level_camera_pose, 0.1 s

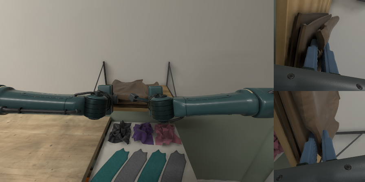R 67 227 467, -1 30 95, -2 -95 30, 10. L -121 226 477, -1 30 95, 1 -95 30, 8. Base. Head 0 23. Camera 1223, 0 39 92, 100 0 0
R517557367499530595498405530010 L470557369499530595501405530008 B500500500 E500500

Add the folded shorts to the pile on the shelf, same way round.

R517556366499528596498404528020 L470556369499528596501404528021
